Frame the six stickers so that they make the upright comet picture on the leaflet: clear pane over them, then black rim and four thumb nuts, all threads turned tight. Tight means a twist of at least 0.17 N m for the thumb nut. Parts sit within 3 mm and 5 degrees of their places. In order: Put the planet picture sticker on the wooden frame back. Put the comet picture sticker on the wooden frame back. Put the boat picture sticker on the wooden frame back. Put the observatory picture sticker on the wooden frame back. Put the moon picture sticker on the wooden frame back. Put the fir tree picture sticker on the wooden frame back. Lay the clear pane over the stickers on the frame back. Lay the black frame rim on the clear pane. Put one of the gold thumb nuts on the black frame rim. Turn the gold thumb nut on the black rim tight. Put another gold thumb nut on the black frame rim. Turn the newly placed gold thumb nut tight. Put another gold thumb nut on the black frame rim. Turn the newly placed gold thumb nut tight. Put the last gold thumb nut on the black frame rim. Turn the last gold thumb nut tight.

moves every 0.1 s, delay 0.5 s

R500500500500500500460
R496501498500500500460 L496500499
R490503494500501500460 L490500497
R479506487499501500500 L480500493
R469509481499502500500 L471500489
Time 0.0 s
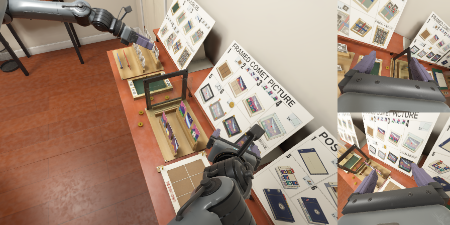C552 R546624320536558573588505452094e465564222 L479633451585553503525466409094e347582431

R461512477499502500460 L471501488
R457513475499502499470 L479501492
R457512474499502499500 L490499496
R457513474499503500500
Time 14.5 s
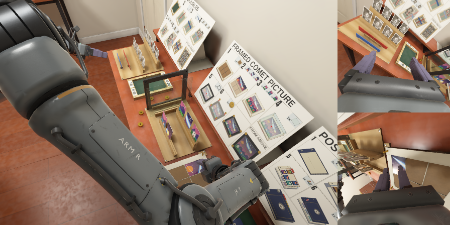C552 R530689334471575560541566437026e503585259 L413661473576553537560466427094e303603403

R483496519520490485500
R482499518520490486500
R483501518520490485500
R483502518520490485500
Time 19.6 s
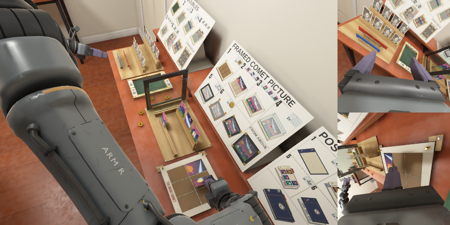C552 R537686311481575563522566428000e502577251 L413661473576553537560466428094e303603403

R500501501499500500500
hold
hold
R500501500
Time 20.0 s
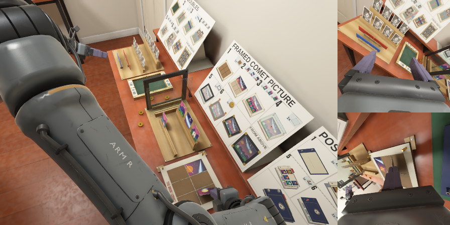C552 R540690306478579557512561421000e503579254 L413661473576553538560466428094e303603403

hold
R500502500
hold
R500501502500495501500
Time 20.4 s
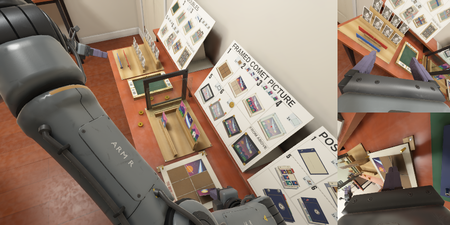C552 R540691306478580556512560421000e503580255 L413661473576553537560466428094e303603403

R500501504500491501500
R502500506500490500500
R501500505500490500500
R501500504500491500500
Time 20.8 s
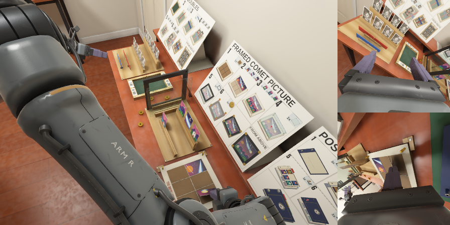C552 R540692306478580556512560421000e503580255 L413661473576553537560466427094e303603403

R500500503500494500526
R500500502500497500500
hold
hold
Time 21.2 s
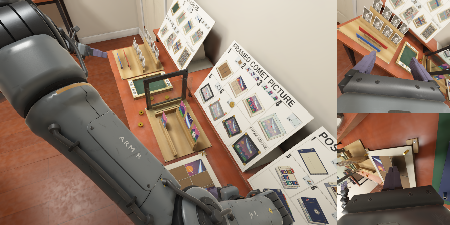C552 R540692307470579553522560423000e508582262 L413661473576553538560466427094e303603403

hold
hold
hold
R501502498
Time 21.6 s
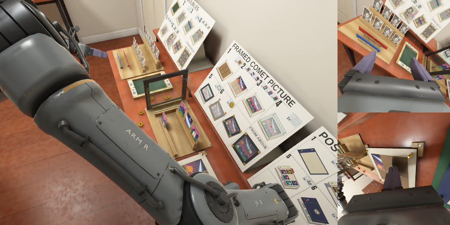C552 R540692308466579551528560425010e510583266 L413661473576553538560466428094e303603403

R501504497
R501505498
R500506498
R500506499
R500504499
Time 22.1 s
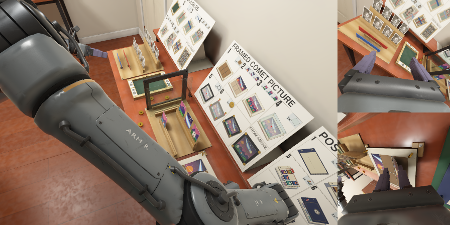C552 R540692308466579551528560425026e510583266 L413661473576553537560466427094e303603403

R501502497
R502501495
R503500494
R503498493
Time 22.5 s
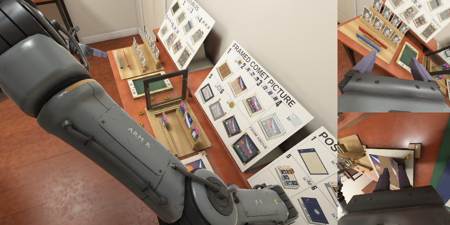C552 R540694307466579551528560425026e510585268 L413661473576553537560466427094e303603403

R501495495501499499500
R499492500504497497500
R495488509507495494500
R490484520511493491500
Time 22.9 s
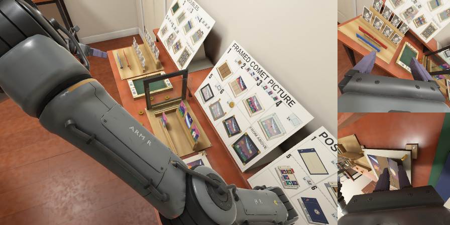C552 R541695306466579551528560425026e511585270 L413661473576553537560466427094e303603403

R483486532514490488500
R477489542516488486500
R474491547517488486500
R474491548518488486500e487507492
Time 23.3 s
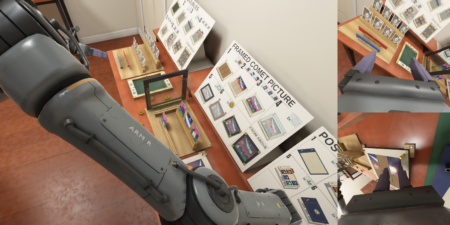C552 R541692305467578553532562428026e509583264 L413661473576553537560466427094e303603403

R473492548518488486500e487512496
R472494547518488486500
R472496547518488485500
R473499547518488485500
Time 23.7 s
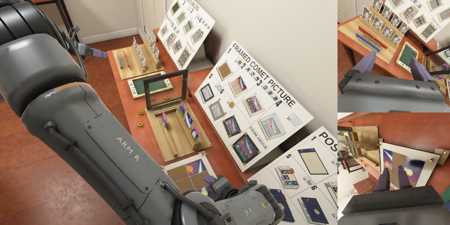C552 R533687320472571564554567450026e504579255 L413661473576553537560466427094e303603403

R472502547519487485500
R471503547519487485500
R472503547518488485500
R473504544517488485500
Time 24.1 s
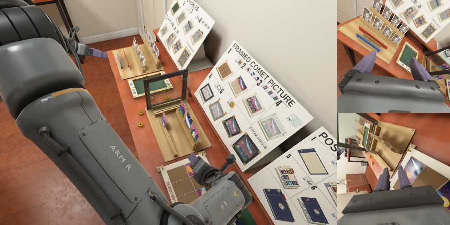C552 R521684341472558577575563480026e499586255 L413661473576553538560466428094e303603403

R476506538514490488500
R480508532510493491500
R485511524506495495500
R490512517503497498500
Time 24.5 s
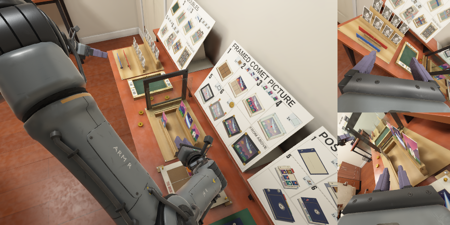C552 R508684362468541585589544512026e497597264 L413661473576553538560466428094e303603402

R494509511502499499500
R496506507501500499500
R498503503
hold
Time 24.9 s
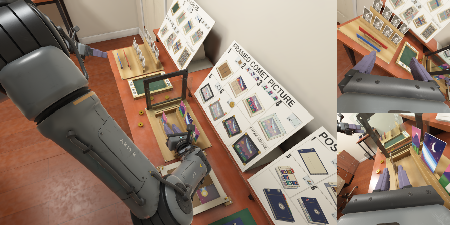C552 R498687379462530587592525532026e497605276 L413661473576553538560466428094e303603402

hold
hold
hold
R500500501
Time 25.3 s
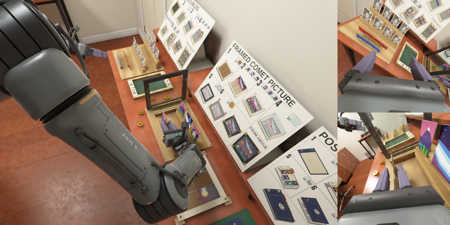C552 R495691383461528588591522534026e496608281 L413661473576553538560466428094e303603402

R500500501500500500474
hold
hold
hold
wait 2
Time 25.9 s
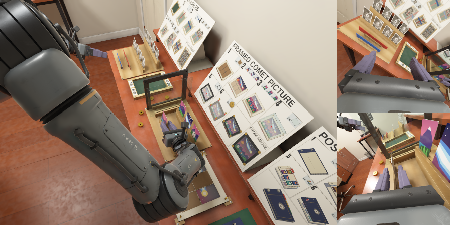C552 R495691383461528588591522534026e496608281 L413661473576553537560466427094e303603403

hold
R501497500
R502493500
R503488498499500501500
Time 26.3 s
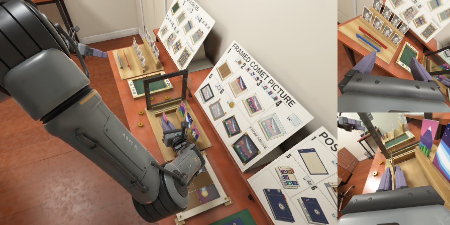C552 R495691383461528588591522534008e496608281 L413661473576553537560466427094e303603403

R505484495497502503500
R507486486493505506500
R508491475489508510500e495488472
R509494466486510514500
